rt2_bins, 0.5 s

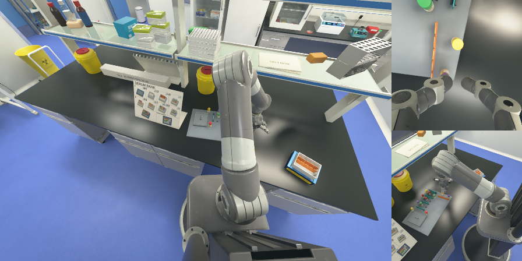R 514 -239 120, 0 -10 -100, -5 -99 10, 12, tips 0 -19 176, 30 125 157, 0 17 178, -30 124 157. Base. Camera 11 154 892, 55 -2 -83, -4 -100 0

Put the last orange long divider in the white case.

0 148 159 112 128 129 107 235 128 128 128 128 128 128 128 128 128 128 128 128 128 128 128
